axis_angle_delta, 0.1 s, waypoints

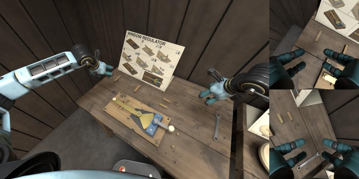R 479 -279 985, 49 1 -87, 63 -69 35, 36, tips 19 -27 111, 19 26 110, -19 26 111, -19 -26 111. L 561 266 945, 49 -4 -87, 6 -99 8, 40, tips 19 28 112, 19 -28 112, -19 -28 112, -19 28 112. Base. Camera 129 13 1370, 62 11 -77, 17 -99 0

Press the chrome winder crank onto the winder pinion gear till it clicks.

done
